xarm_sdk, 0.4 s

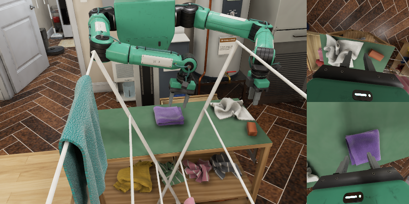R 541 106 914, 1 -21 -98, -2 -98 21, 58. L 605 437 946, -5 0 -100, 100 -2 -5, 38. Base. Camera 1498 -81 1531, -85 7 -53, 10 99 -4
right.set_servo_cartesian([540.7, 106.2, 913.5, 168.0, -1.0, -1.0])
right.set_gripper_position(446)
left.set_servo_cartesian([605.4, 436.7, 946.3, -176.9, 0.0, 89.0])
left.set_gripper_position(290)
base.move(0.0, 0.0, 0.0)

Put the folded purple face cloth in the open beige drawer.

right.set_servo_cartesian([539.8, 98.5, 936.1, 172.1, -0.9, -1.0])
right.set_gripper_position(469)
left.set_servo_cartesian([605.4, 437.0, 946.2, -176.9, 0.0, 89.0])
